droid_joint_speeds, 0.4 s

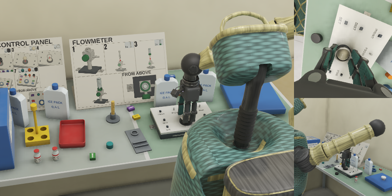R joints 127 35 51 123 109 62 -17, 601 -100 74, 0 0 -100, 100 -1 0, 44. Torso joints 506. Camera -678 508 1109, 78 -27 -57, -30 -95 4

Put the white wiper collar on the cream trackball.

[0.00, 0.00, -0.01, 0.00, -0.01, 0.00, 0.00, 0.51, 0.000]
